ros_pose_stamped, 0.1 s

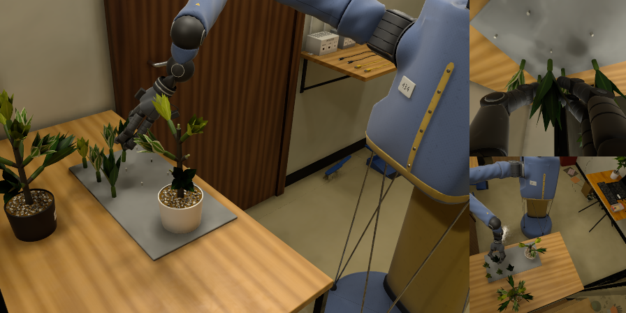R 885 -332 125, 61 -13 -78, 21 98 -1, 24, tips 0 -23 175, 15 25 178, -15 22 178. Base. Camera 1019 828 772, -33 -78 -53, -93 36 4
pose: {position: {x: 0.8852, y: -0.3315, z: 0.1249}, orientation: {x: 0.097, y: 0.938, z: -0.037, w: 0.331}}
gripper: {position: 0.0239}
thumb: {thumb_x: 0.0000, thumb_y: -0.0228, thumb_z: 0.1755}
index: {index_x: 0.0152, index_y: 0.0249, index_z: 0.1778}
middle: {middle_x: -0.0152, middle_y: 0.0224, middle_z: 0.1777}
base: {forward: 0.0000, left: 0.0000, turn_left: 0.000}

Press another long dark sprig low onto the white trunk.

pose: {position: {x: 0.8773, y: -0.3217, z: 0.1456}, orientation: {x: 0.042, y: 0.927, z: -0.024, w: 0.373}}
gripper: {position: 0.0084}
thumb: {thumb_x: 0.0000, thumb_y: -0.0026, thumb_z: 0.1675}
index: {index_x: 0.0152, index_y: 0.0049, index_z: 0.1708}
middle: {middle_x: -0.0152, middle_y: 0.0057, middle_z: 0.1713}
base: {forward: 0.0000, left: 0.0000, turn_left: 0.001}
